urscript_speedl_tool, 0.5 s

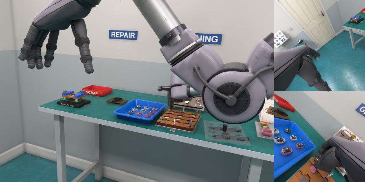R 191 369 1146, 5 97 25, 5 -25 97, 14, tips 15 32 125, 22 62 125, 5 62 125, -11 40 66, -27 38 59. L -145 73 475, 0 100 0, 91 0 -41, 96, tips 15 12 123, 26 -105 124, 5 -106 125, -16 -106 122, -40 -102 103. Base. Camera 421, 1 25 97, 100 -4 0

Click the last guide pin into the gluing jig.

speedl(in_tool([-0.003, 0.002, 0.009, 0.00, 0.00, 0.00]), a=5) # right
rq_move(218) # right
set_thumb([0.000, 0.000, 0.000]) # right
set_index([0.000, 0.001, 0.002]) # right
set_middle([0.000, -0.002, 0.002]) # right
set_ring([0.000, 0.000, 0.000]) # right
set_little([0.000, 0.000, 0.000]) # right
speedl(in_tool([0.000, 0.000, 0.000, 0.00, 0.00, 0.00]), a=5) # left
rq_move(0) # left
set_thumb([0.000, 0.000, 0.000]) # left
set_index([0.000, 0.000, 0.000]) # left
set_middle([0.000, 0.000, 0.000]) # left
set_ring([0.000, 0.000, 0.000]) # left
set_little([0.000, 0.000, 0.000]) # left
set_base([0.000, 0.000, 0.000])
